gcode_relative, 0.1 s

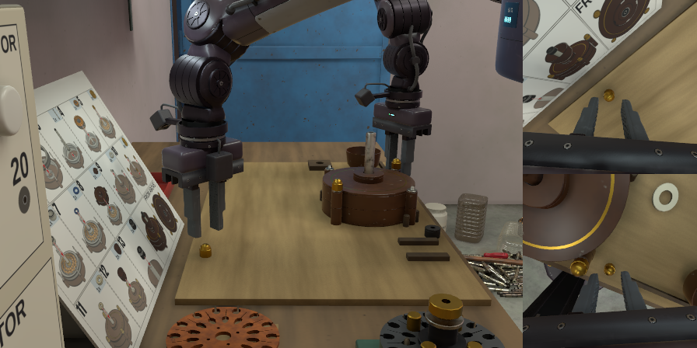R 292 -105 899, 0 1 -100, 50 -87 -1, 30. L 636 184 899, 0 0 -100, -71 -70 0, 30. Base. Camera 552 954 1214, 0 -96 -29, -100 0 0

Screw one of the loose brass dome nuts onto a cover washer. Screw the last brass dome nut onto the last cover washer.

T1 G91 G1 X0.8 Y0.0 Z-7.8
T2 G91 G1 X1.5 Y0.0 Z-8.2
